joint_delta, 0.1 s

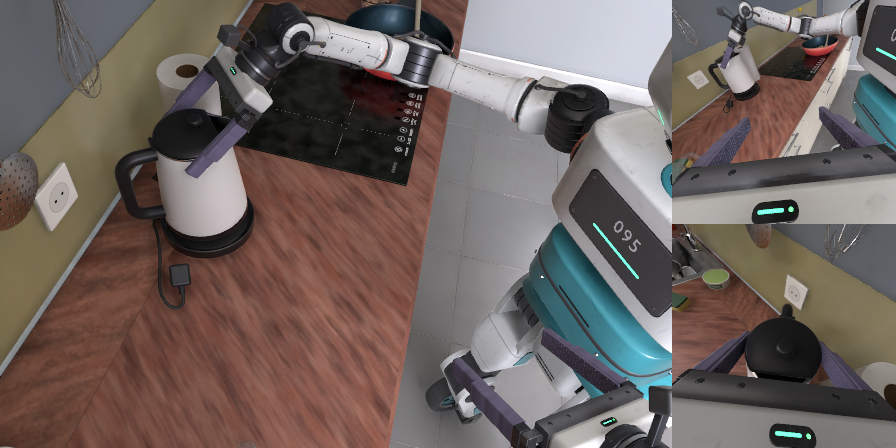R joints 72 59 -45 79 -110 69 5, 676 -437 221, 74 10 -67, 13 -99 0, 120. L joints 41 43 -10 125 -71 84 -26, 367 81 254, 5 -89 -45, -100 -2 -7, 128. Torso joints 388. Camera 731 275 879, -29 -56 -78, -93 35 9

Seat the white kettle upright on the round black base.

R484510502514501485505490 L498501502502501500500500
